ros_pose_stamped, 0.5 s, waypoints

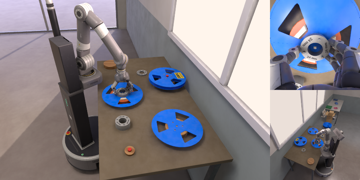R 202 -305 62, 0 -1 -100, 97 -25 0, 90, tips 0 -57 175, 30 49 178, 0 57 178, -30 48 178. Base. Camera -477 -1289 937, 51 62 -59, 78 -63 1
pose: {position: {x: 0.2017, y: -0.3045, z: 0.0623}, orientation: {x: 0.789, y: 0.614, z: -0.003, w: 0.005}}
gripper: {position: 0.0903}
thumb: {thumb_x: 0.0000, thumb_y: -0.0569, thumb_z: 0.1750}
index: {index_x: 0.0303, index_y: 0.0490, index_z: 0.1776}
middle: {middle_x: 0.0000, middle_y: 0.0567, middle_z: 0.1777}
ring: {ring_x: -0.0303, ring_y: 0.0475, ring_z: 0.1776}
base: {forward: 0.0000, left: 0.0000, turn_left: 0.000}

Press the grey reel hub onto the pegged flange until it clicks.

pose: {position: {x: 0.2015, y: -0.3045, z: 0.0708}, orientation: {x: 0.789, y: 0.614, z: -0.002, w: 0.004}}
gripper: {position: 0.1052}
thumb: {thumb_x: 0.0000, thumb_y: -0.0660, thumb_z: 0.1749}
index: {index_x: 0.0303, index_y: 0.0619, index_z: 0.1776}
middle: {middle_x: 0.0000, middle_y: 0.0660, middle_z: 0.1779}
ring: {ring_x: -0.0303, ring_y: 0.0614, ring_z: 0.1776}
